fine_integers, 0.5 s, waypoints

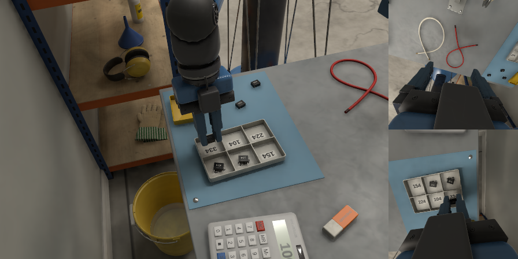R 576 -500 47, 24 -2 -97, -6 -100 0, 17. L 554 -98 197, 0 0 -100, 0 -100 0, 94. Camera 953 -629 528, -63 17 -76, 34 94 -8
57567,-50043,4673,31086,-952,3794,1726,55380,-9841,19683,-31410,-3,7,9400

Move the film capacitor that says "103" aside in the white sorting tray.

57557,-50000,2057,31082,-947,3796,1299,55379,-9822,19691,-31414,-4,2,9400
